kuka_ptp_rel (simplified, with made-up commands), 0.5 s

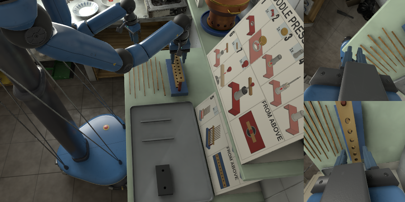R joints -26 33 66 0 -99 -55, 574 30 144, 0 0 -100, 99 -14 0, 46. L joints 11 -7 115 -1 -103 14, 395 279 107, 7 3 -100, 42 -91 0, 16. Torso joints 831. Base. Camera 278 -732 978, 11 55 -83, 97 -23 -2

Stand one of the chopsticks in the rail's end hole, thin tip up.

R: PTP_REL {A1 7.99, A2 -16.10, A3 30.91, A4 9.57, A5 -4.79, A6 4.34}
R: GRIP(85.4)
L: PTP_REL {A1 -9.53, A2 5.40, A3 -7.55, A4 4.48, A5 -1.83, A6 26.18}
